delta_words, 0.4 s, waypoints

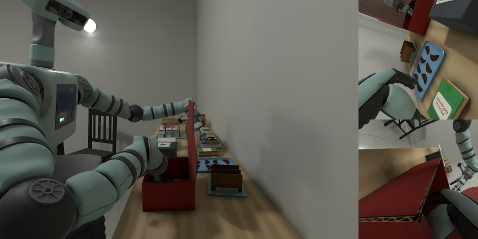R -32 320 638, 41 91 8, -5 -6 100, 57, tips 12 5 105, 18 74 106, 4 75 105. L 119 267 1070, 43 90 -3, -7 6 100, 81, tips 13 10 103, 18 -89 104, 3 -89 105. Base. Camera 347, 0 15 99, 100 1 0

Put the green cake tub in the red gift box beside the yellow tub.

R up 1 tipaway 0 open 9t500495500i500505500m500504500 L right 0 tipaway 0 B500500500
